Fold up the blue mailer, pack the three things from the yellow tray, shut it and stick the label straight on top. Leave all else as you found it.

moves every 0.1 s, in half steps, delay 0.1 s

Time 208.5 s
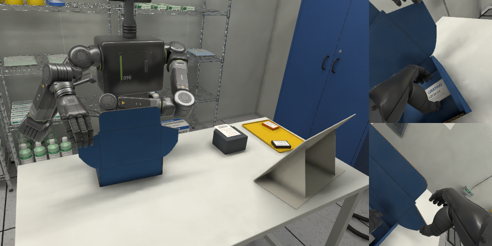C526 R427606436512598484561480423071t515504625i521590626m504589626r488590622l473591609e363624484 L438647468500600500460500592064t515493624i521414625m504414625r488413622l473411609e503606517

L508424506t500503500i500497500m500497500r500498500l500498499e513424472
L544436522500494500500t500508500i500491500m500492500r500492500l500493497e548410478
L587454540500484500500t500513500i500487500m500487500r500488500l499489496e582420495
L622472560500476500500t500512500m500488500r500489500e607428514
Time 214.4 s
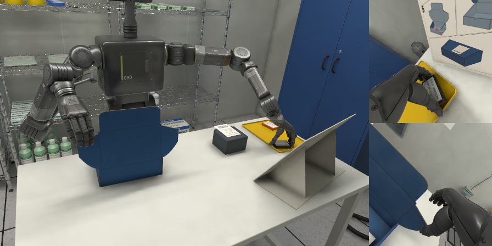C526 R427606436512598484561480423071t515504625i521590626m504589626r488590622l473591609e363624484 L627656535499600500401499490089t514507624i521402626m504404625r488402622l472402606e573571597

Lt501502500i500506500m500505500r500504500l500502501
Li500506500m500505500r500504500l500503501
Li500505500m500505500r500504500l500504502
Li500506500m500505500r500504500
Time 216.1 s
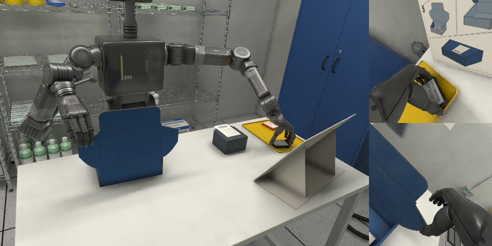C526 R427606436512598484561480423071t515504625i521590626m504589626r488590622l473591609e363624484 L627656535499600500401499490076t515506625i521415626m504415625r487416622l473417609e573571598

L412390472500526500500
L380420460500532500500t499486502
Re500500500 L361448451501536499500e497486511
L350470447500536500500e500486494
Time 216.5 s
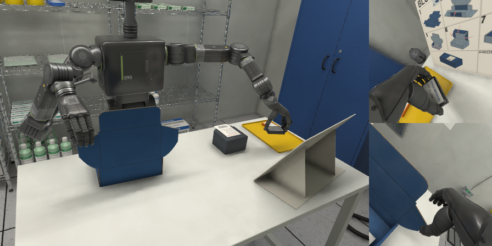C526 R427606437512598484561480423071t515504625i521590626m504589626r488590622l473591609e363624484 L612633530500600500400500504076t516505625i521414626m504415625r487416622l473417609e572567607

L347480445500536500500e504486475
L344488444501536501500e508490458
L340490443501538501500e508486441
L341492444501536501500e508486423
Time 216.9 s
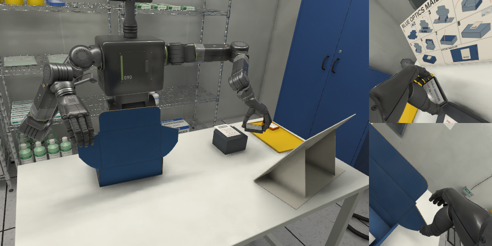C526 R427606436512598484561480423071t515504625i521590626m504589626r488590622l473591609e363624484 L583629519500600500404501527076t515505625i521414626m504415625r487416622l473417609e572565603

L343492446500536503500e503484408
L343494446500536503500e498484394
L347496447500536500500t498486502e493486385
L351496449500536500500e482490376
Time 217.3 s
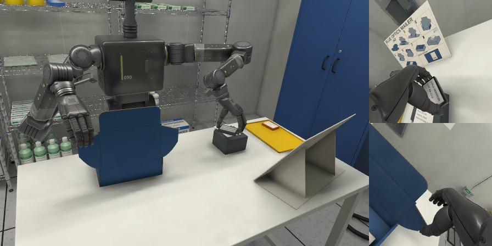C526 R427606436512598484561480423071t515504625i521590626m504589626r488590622l473591609e363624484 L552628509500600500413500550076t515505625i521414626m504415625r487416622l473417609e573562586

L354496449500534500500e472490371
L355498451500534503500e457492369
L359498452500532503500e447492373
L366498454500532500500
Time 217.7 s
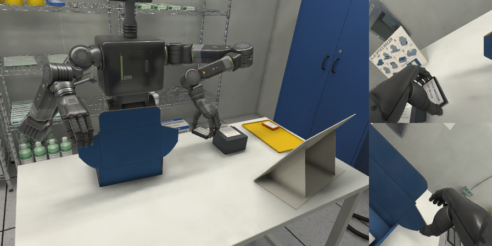C526 R427606436512598484561480423071t515504625i521590626m504589626r488590622l473591609e363624484 L523628499500600500427500569076t514506625i521415626m504415625r487415622l473417609e568560560

L370496456500530500500
L377500460500530500500
L383500460499528501500e429504413
L391500464499526501500e429498424
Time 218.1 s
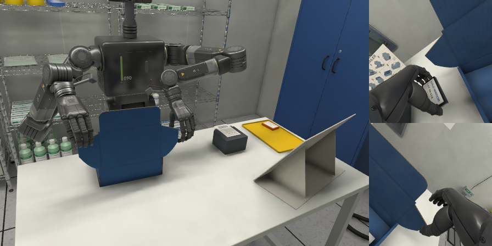C526 R427606436512598484561480423071t515504625i521590626m504589626r488590622l473591609e363624484 L498628490501600501443500582076t514506625i521415626m504415625r487415622l473417609e555560538

L398500465499524501500
L408502470499520501500
L416502473499514501500t501486502
L427504477499508501500
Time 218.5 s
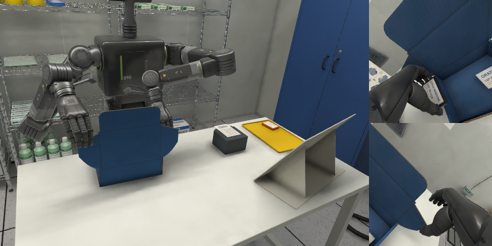C526 R427606436512598484561480423071t515504625i521590626m504589626r488590622l473591609e363624484 L477628483500600500457500590076t514506625i521415626m504415625r487415622l473417609e541561525

L440506482e444504465
L464506490e464502478
L485502498
hold
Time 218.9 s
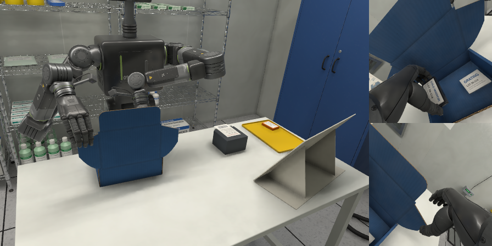C526 R427606436512598484561480423071t515504625i521590626m504589626r488590622l473591609e363624484 L465630479500600500460500592076t515505625i521415626m504415625r487415622l473417609e530562518

L503496503
hold
hold
hold
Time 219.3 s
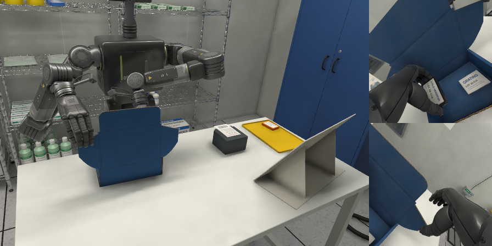C526 R427606436512598484561480423071t515504625i521590626m504589626r488590622l473591609e363624484 L465630478500600500460500592076t515505625i521415626m504415625r487415622l473417609e530562518

L503498503
L504498504
hold
hold
hold
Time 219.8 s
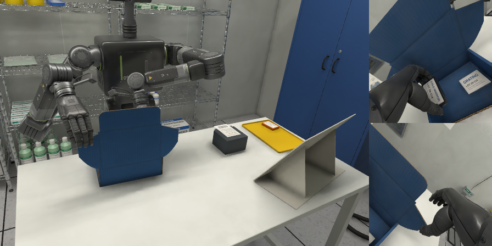C526 R427606436512598484561480423071t515504625i521590626m504589626r488590622l473591609e363624484 L465630479500600500460500592076t515505625i521415626m504415625r487415622l473417609e531562518

L499528501
L499558501t499486502
L499580501
L500580500e489548494
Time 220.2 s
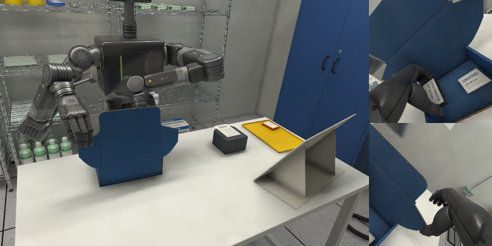C526 R427606436512598484561480423071t515504625i521590626m504589626r488590622l473591609e363624484 L465635479500600500460500592076t515505625i521415626m504415625r487415622l473417609e530566517

L500578500e486542494
L500570503
L500554503
L500538503
